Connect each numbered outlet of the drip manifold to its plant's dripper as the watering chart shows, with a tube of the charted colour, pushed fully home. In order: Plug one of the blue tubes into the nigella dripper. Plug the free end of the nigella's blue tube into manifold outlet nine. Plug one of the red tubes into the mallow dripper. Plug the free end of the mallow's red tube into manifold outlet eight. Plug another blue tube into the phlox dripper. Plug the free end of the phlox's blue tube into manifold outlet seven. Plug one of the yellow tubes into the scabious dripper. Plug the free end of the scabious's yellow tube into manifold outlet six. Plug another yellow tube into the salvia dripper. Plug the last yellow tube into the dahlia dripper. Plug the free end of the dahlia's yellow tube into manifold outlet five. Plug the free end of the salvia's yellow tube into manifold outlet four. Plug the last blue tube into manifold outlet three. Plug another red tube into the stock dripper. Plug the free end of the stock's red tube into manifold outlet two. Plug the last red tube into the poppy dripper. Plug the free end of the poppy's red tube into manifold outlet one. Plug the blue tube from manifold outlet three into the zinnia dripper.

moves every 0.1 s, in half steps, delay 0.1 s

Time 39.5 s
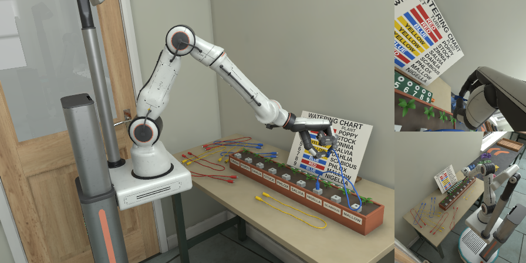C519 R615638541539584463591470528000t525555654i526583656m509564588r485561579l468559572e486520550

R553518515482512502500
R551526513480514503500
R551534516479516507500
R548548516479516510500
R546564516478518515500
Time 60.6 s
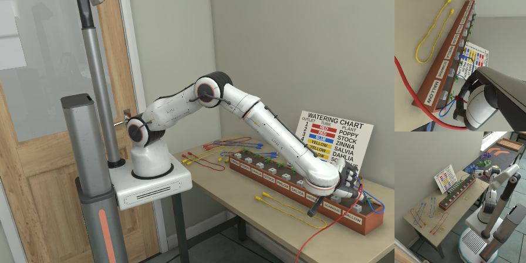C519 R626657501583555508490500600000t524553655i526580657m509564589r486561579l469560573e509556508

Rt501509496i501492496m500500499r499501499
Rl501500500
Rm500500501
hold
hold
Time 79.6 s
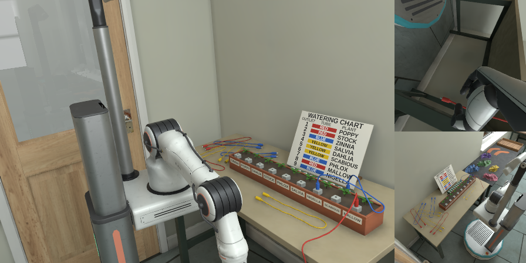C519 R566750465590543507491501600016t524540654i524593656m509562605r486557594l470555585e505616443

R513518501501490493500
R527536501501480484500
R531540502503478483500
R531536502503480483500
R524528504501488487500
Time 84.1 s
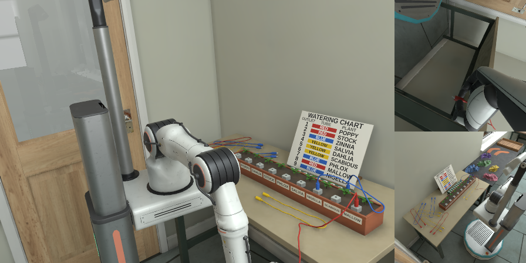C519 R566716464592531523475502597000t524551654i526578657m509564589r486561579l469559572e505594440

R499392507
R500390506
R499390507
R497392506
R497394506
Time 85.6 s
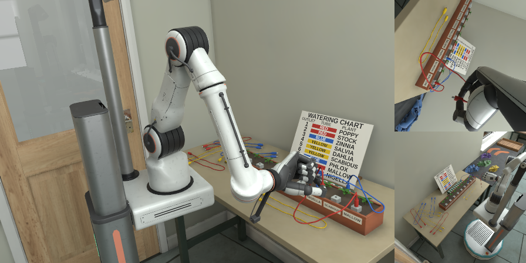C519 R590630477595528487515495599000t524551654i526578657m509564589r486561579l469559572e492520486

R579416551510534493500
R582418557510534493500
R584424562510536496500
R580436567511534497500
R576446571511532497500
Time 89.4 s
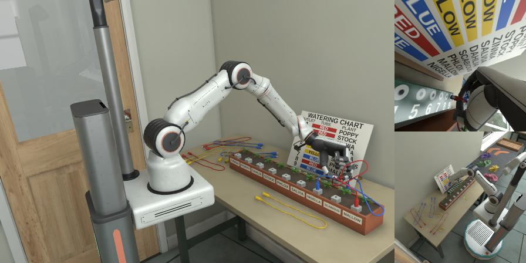C519 R632672553502566425600500502000t524551654i526578657m509564589r486561579l469559572e531556558

R500520489t501509497i502490495
R500516492t501508497i501491495
R499512496t501507497i500492495
R500506497i501492496
Rt501506497i501493496
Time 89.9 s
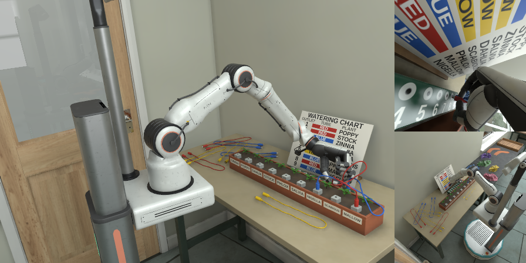C519 R632676551502566425600500502000t524550655i526579657m509564589r486561579l469559572e533558558

R500500500i501493497
R499500504t501506498
R496502507
R496502507
R496502507
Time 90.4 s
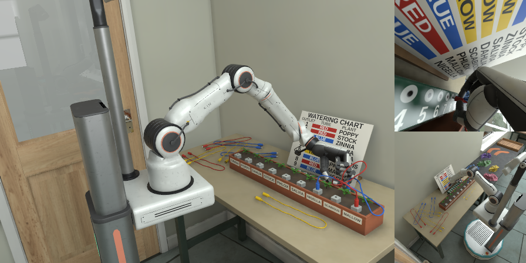C519 R632677552502566425600500502001t523550655i526579658m509564589r486561579l469559572e533559558

R494502509
hold
Rt502505498
R499500499
hold
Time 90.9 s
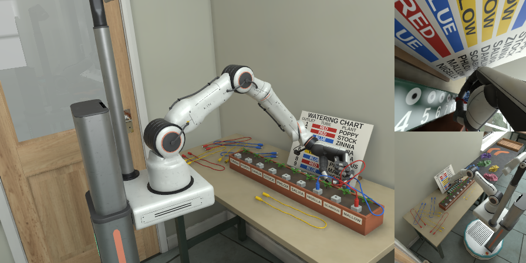C519 R632677553502566425600500502000t524550654i526578657m509564589r486561579l469559572e532560559

Rt502508497i502492496m500499502r500499501l501500501
R499500501t502516493i503484491m500499503r500499502l501499503
R500500503t504525487i505476484l501499502
R500500503t505528484i506473481m500500501
R499502501m500500499r499501498l500501499
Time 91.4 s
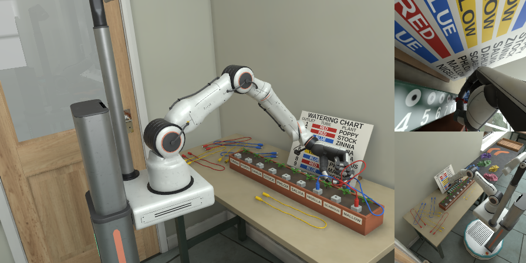C519 R632677554502566425600500502000t523551655i526578658m509563591r486560582l469558574e533560559

R496506501i506472481m500501498
R496510501l500501499
R496514501t506528484r500500499
R494516503
R493516502
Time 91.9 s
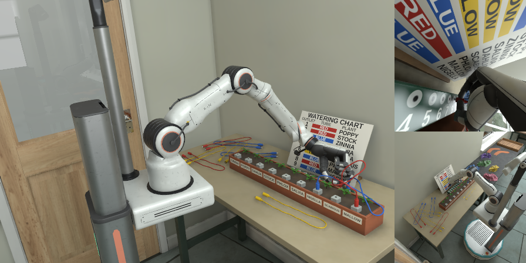C519 R632678554502566425600500502000t521552654i526578658m509564589r485561580l469560573e533561560

R493516502
R494516503
R494518503
R496518501
R497518500
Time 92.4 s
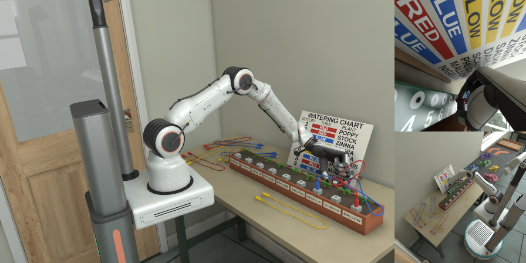C519 R632679554502566425600500502000t520552654i526578659m509564589r485561580l469560573e533561560

hold
R496514499
R496510499
R496506499
hold
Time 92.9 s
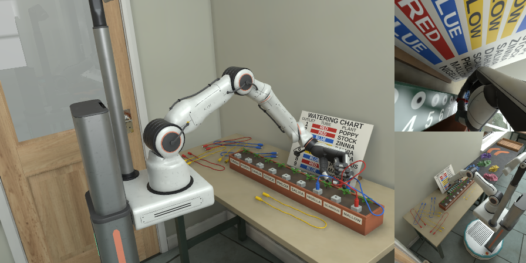C519 R632679554502566425600500503000t519552654i526578658m509564589r485561580l469560573e533562560

R496506499
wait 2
R496502499
R496498499
Rt507520490i504480486m500499503r500499502l501499502
Rt505505497i501496494m500499505r501495505l501498504
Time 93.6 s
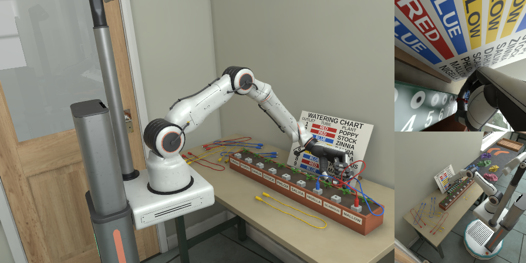C519 R632679554502566425600500502000t520552654i526578659m509564589r485561580l469560573e533561560

Rt504494500i499508497m499498513r500497511l501497510
Rt504492500i498510498m499500509r500498510
Rt502492501i498510500m500501506
Rt500497501i499504501m500500503r500500503l500500502
Rm500500503r500500502l501499502
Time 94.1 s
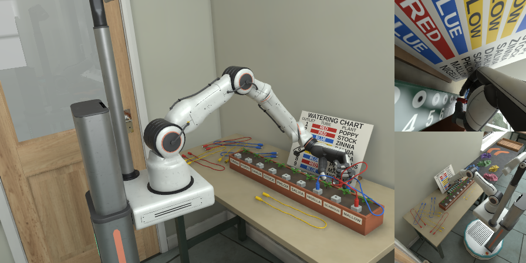C519 R632679554502566425600500502009t525545654i525588656m509563602r486557592l469556583e533561560

R499496499
R499486496i500499500m500500502
R500476492
R500468489
R498472490
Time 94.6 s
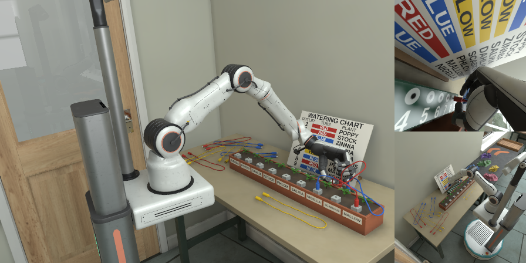C519 R632675553502566425600500503010t524545655i525589657m509562605r486557594l470555585e532559559

R500482494
hold
hold
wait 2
Rt500505500i501495500
hold
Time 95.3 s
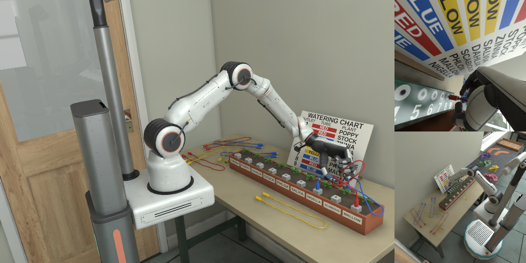C519 R632672553502566425600500502010t524545655i525589657m509562605r486557594l470555585e531556558

Ri501495500
Rt500503500i500495500
Ri500495500
Rt500503500i500495500
Rt500504500i501495500
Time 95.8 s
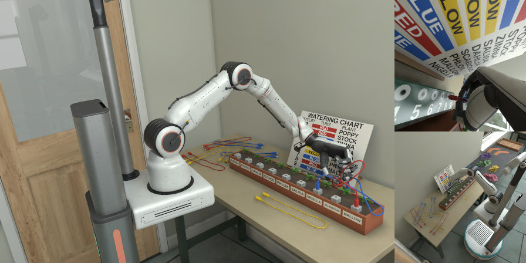C519 R632673553502566425600500502000t524551655i526581657m509562605r486557594l470555585e531556558

Rt500504500i501494500
Rt500504499i501494499
Rt501510495i502489494m500500498r500500498l500501498
Rt503521488i504480486m500499495r500500496l501500496
Rt505529482i506472480r500500496l501501496
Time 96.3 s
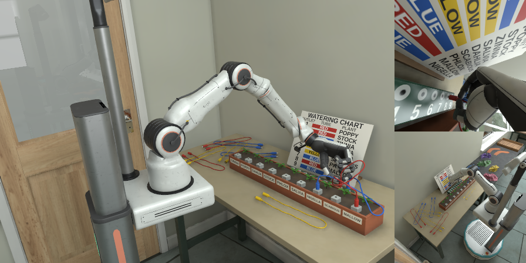C519 R632672553502566425600500502000t524553656i526578659m509562605r486557593l470555584e531556558

Rm500500495r500500496l501501496
R499502499m500500495r500500496l501501496
R499506499r500501496
R497512500m500500496r500501496l500501497
R497518500i507471479m500500496r500501496l500501497
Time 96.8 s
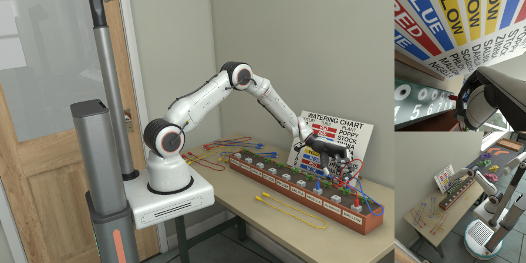C519 R632673553502566425600500503000t524554655i526578659m509562597r486557586l471557578e531556558

R497522500
R497522500m500501496r499501497l500501497
R493520502
Rt507528484m500501497r499502498
R494518503
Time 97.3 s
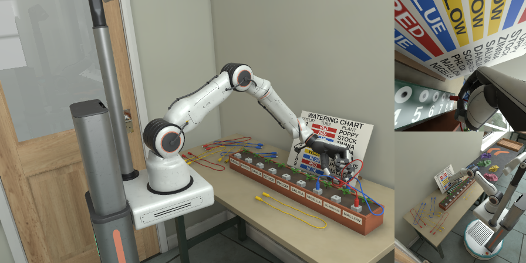C519 R633674553502566425600500503000t521554654i526578659m509562591r486558582l470558574e532558559

Ri506474482m500501499r500502498l500501499
R493516502
R493512499
R491508497
R491506497
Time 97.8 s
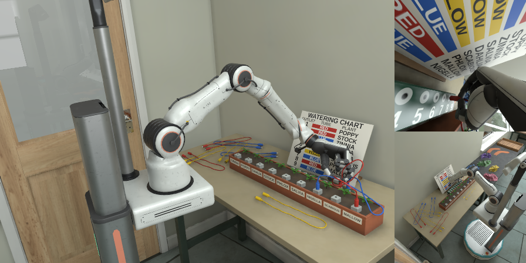C519 R633674553502566425600499502000t520556654i526576657m509564589r486560579l469560572e532558559

hold
hold
R490508499
R489508497
R490512496
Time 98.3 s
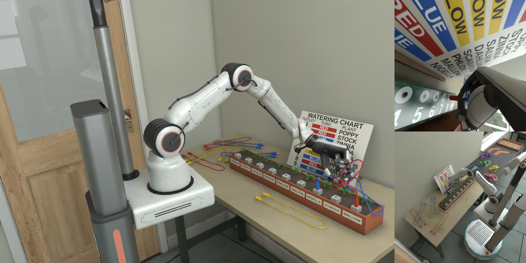C519 R633674553502566425600499502000t521557654i526576657m509564589r486560579l469560572e532558559

R491516494
R490516496
R490516499
R489516500
R487516502
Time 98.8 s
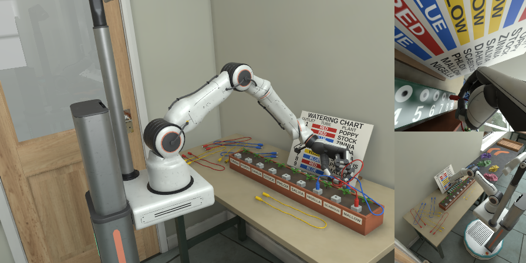C519 R632674552503567425600499502000t521557653i526576656m509564589r486560579l469560572e532557558

R486516503
R489512503500500503500
R490510502
R492510500
R493506499
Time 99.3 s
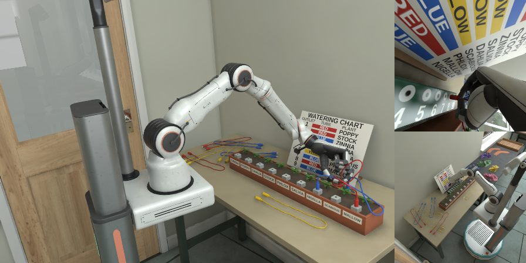C519 R632675552502566425600499502000t521557653i526576657m509564589r486560579l469560572e532558559

R493500499
hold
hold
R494502500r500501500
Rt507524486
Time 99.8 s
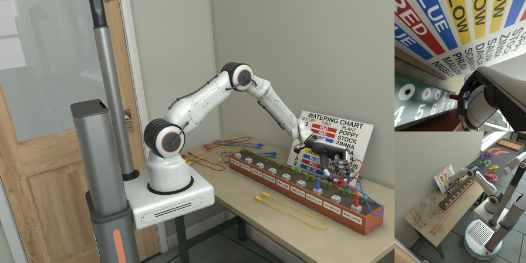C519 R632674552502567425600500502000t522558653i526576657m509564589r486561579l469560572e532557558

Ri506475483
Rt505517491i504482488m500500503r500499502l501499502
R497500500t504506497i502494495m500498510r500499506l501497506
Rt503492501i499508499m499500510r500495510l502495509
Rt503489502i499510500m499499512r500497511l501498509
Rt503489502i498509500r500499509l500499506
R499498499t500495501r500500504
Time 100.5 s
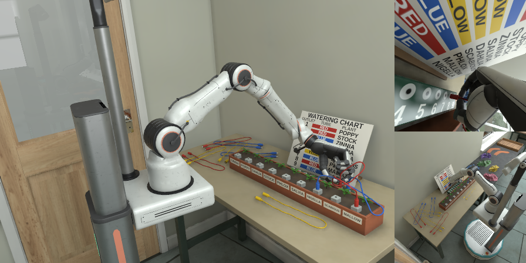C519 R631675552502567425600500502000t524551654i526583656m509563601r486556590l470555581e532557558

Ri500501500r500501502
R499496499t499499500i500501500m500500501
R499486507t499495500i499505500r499501501
R500474517t500495500
R499470521
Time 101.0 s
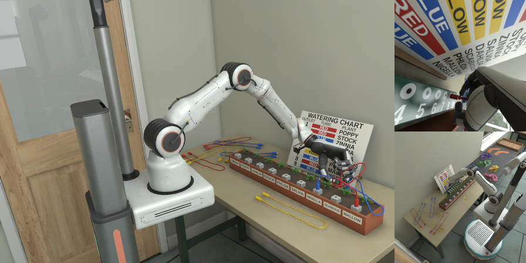C519 R631674553502567425600500502010t524544655i525589657m509562606r486557595l470555584e531557559

R498472520r500500499l501500501
R499472521
R498466523
R489440528503504497500
R479414536508506494500
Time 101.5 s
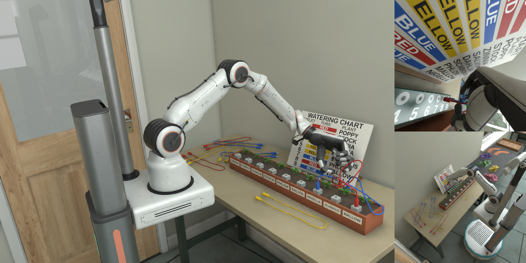C519 R631666559502567425600500502015t524541655i524593657m509562606r486557594l470555585e529554560

R470402549511508491500
R461412563514510491500
R453436577515512490500
R446456587515512490500
R442474594518512490500
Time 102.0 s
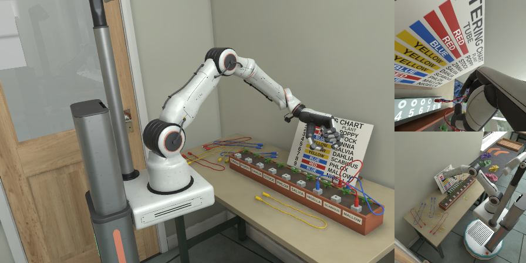C519 R623645575503575433599491495015t524541655i524593657m509562606r486557594l470555585e518542562

R442486597518512490500
R442496597518514490500
R444502596518514490500
R442502597521512490500
R442502597521512490500
